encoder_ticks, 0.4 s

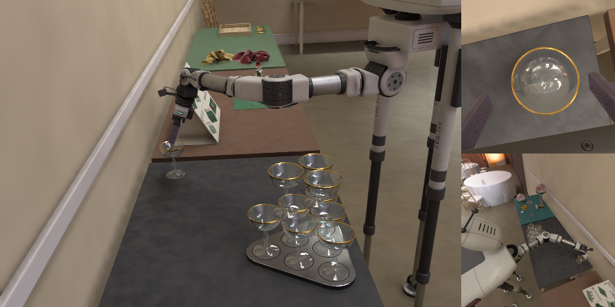R joints -2 92 93 68 104 73 -49, 861 -363 175, 36 -12 -93, -33 -94 -1, 110. Torso joints 665. Base. Camera 1163 1199 826, -28 -86 -43, -94 34 -6
2025,3090,3105,2819,3233,2880,1491,110,665,0,0,2048

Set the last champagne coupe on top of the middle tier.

2068,3077,3107,2752,3233,2860,1533,110,665,0,0,2048
